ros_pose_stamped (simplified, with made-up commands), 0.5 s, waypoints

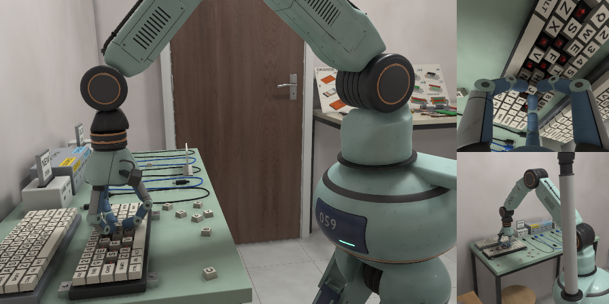R 510 -96 882, 1 1 -100, 94 -34 1, 16, tips 0 -17 132, 14 8 133, -14 8 133. Base. Camera 646 564 1173, -48 -85 -23, -87 49 -2
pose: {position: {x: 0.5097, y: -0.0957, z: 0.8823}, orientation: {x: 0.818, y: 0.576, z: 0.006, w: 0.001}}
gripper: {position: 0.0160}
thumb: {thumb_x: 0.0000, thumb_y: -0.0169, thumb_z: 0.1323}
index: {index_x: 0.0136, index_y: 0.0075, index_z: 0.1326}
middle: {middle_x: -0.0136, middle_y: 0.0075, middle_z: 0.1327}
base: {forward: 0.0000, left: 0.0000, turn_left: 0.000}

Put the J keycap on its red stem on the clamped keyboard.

pose: {position: {x: 0.5093, y: -0.0955, z: 0.8818}, orientation: {x: 0.818, y: 0.576, z: 0.006, w: 0.001}}
gripper: {position: 0.0219}
thumb: {thumb_x: 0.0000, thumb_y: -0.0183, thumb_z: 0.1323}
index: {index_x: 0.0163, index_y: 0.0093, index_z: 0.1327}
middle: {middle_x: -0.0167, middle_y: 0.0095, middle_z: 0.1327}
